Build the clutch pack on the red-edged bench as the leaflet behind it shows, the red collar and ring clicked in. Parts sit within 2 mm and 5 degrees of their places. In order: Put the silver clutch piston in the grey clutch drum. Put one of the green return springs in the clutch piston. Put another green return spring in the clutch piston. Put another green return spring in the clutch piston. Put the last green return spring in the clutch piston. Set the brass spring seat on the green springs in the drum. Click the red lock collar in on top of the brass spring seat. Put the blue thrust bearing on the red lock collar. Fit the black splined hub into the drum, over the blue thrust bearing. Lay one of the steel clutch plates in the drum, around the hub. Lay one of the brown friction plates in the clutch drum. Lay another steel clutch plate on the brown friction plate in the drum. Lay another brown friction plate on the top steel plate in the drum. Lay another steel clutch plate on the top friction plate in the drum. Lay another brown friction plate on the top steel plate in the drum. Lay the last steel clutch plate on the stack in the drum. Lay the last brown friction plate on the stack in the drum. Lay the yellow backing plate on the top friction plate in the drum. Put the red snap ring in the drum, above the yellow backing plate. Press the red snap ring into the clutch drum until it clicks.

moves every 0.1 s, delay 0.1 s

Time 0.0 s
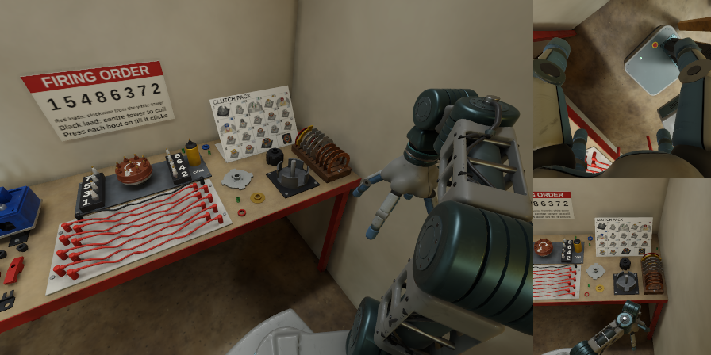C540 R575608345500600500424500435160t500407658i593500658m500593658r407500658e550551280

hold
R498501503497501500500
R495503507492502501500
R488506517489503502500
R480508527487503503500
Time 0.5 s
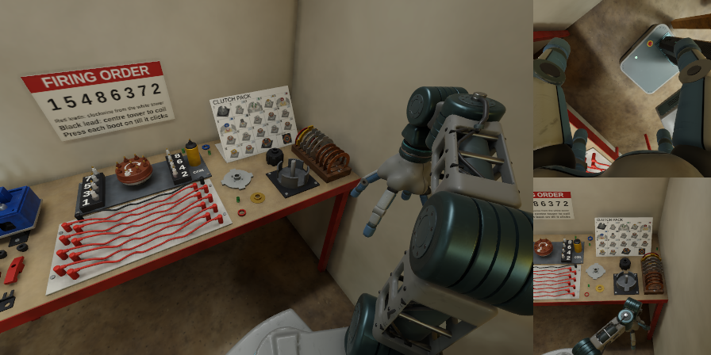C540 R574609347499600493423495437160t500407658i593500658m500593658r407500658e550551284

R474503528494501502500
R472495524506498499500
R478491513513497497500
R485493506512497497500e500500480
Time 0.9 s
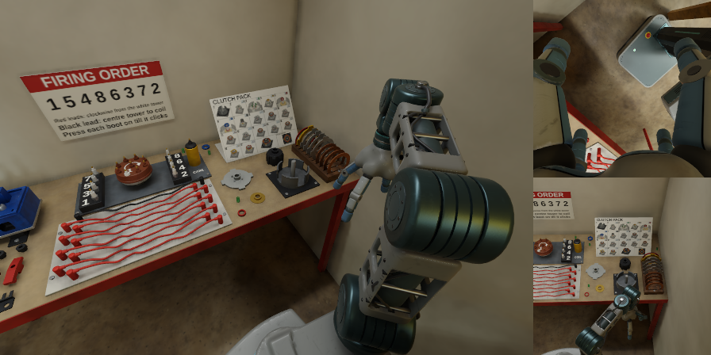C540 R564609358498600491423493437160t500407658i593500658m500593658r407500658e548551295

R493497504507498498500
hold
hold
R500500500500500500500
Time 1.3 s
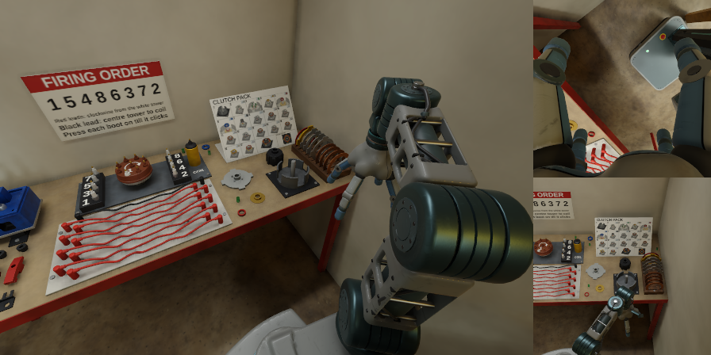C540 R561608359500600500424500435160t500407658i593500658m500593658r407500658e547551289

hold
hold
R500499500
R500495500e500495500
R500488500e500488500
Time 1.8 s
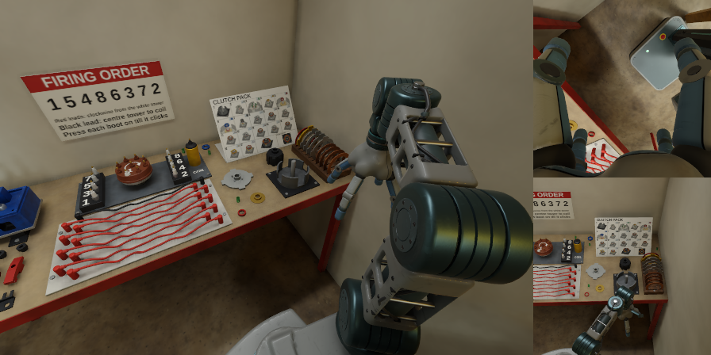C540 R561608359500600500424500435160t500407658i593500658m500593658r407500658e547551289

R500485500e500484500
R500489500e500488500
hold
hold
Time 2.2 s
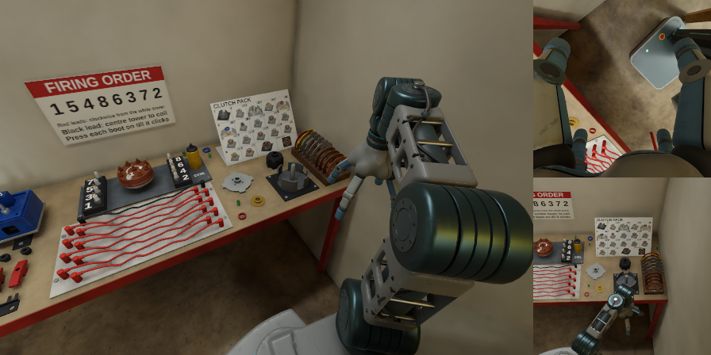C540 R561608359500600500424500435160t500407658i593500658m500593658r407500658e547551289

hold
hold
hold
B505500506
B516500517
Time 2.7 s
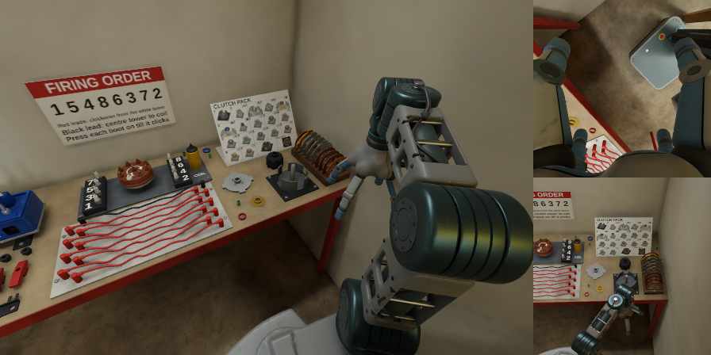C540 R561608359500600500424500435160t500407658i593500658m500593658r407500658e547551289

B530501532
R496501503 B542502545
B551503554
B557503559
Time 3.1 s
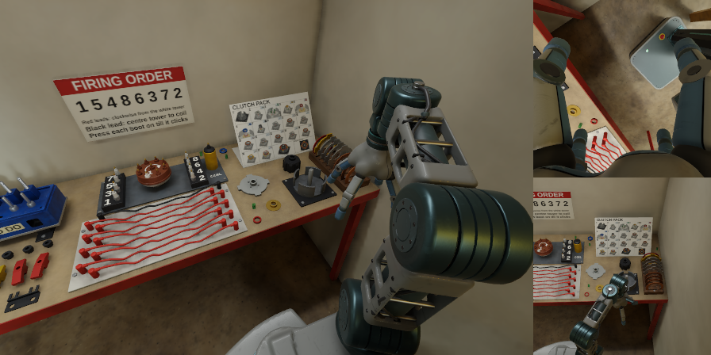C540 R561608359500600500424500435160t500407658i593500658m500593658r407500658e547551289

B561503563
B561504564
B558504562
B553503553
